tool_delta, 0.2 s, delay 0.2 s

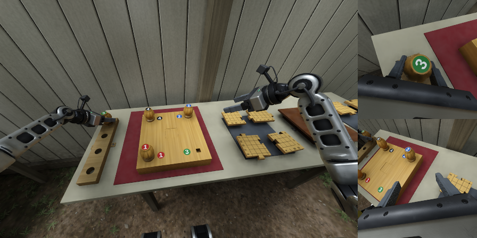R 219 291 397, -56 67 50, 67 1 74, 85. L -388 450 486, 32 68 66, 90 0 -44, 52. Base. Camera 1267, 0 68 73, 100 0 0

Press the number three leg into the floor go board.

R500500500 L552522455498500502490 B500500500
